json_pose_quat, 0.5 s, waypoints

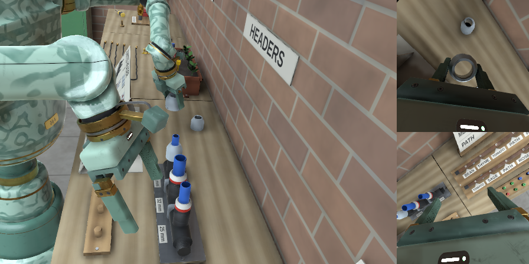R 518 -327 305, 43 -1 -90, 0 -100 1, 110. L 419 294 146, 20 30 -93, 85 -53 1, 56. Base. Camera 630 -683 672, -10 84 -54, 97 19 12
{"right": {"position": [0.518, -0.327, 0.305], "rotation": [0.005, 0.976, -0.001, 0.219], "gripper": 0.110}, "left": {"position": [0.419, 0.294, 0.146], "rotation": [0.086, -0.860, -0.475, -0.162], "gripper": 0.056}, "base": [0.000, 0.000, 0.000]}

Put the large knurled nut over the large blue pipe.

{"left": {"position": [0.435, 0.175, 0.220], "rotation": [0.041, -0.955, -0.237, -0.176], "gripper": 0.048}}
